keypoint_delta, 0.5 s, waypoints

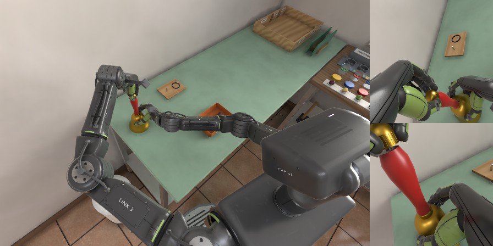R -172 793 582, -80 60 -1, -2 -1 100, 56, tips 15 9 125, 24 78 125, 6 82 125, -10 42 56, -22 42 51. L -169 639 577, -1 100 0, -14 0 -99, 15, tips 17 -33 124, 21 -62 125, 3 -64 125, -13 -58 121, -28 -59 109. Base. Camera 855, 6 82 57, 100 -7 0

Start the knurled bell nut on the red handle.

R500501500500499516501499486t499522498i499489499m500490498r500499500l500500500 L497500500494501518509500484t500501500i500499500m500500500r500499500l500499500 B500500500
